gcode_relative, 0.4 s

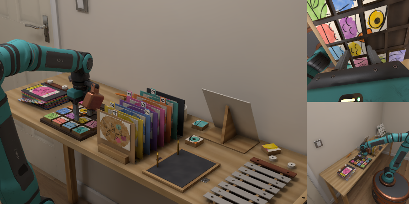R 451 67 47, 0 0 -100, 98 -19 0, 54. Camera -798 -1003 817, 79 47 -40, 51 -86 0

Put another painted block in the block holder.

G91 G1 X5.3 Y-52.9 Z88.0 A0.8 B-0.1 C-0.5 S93.9
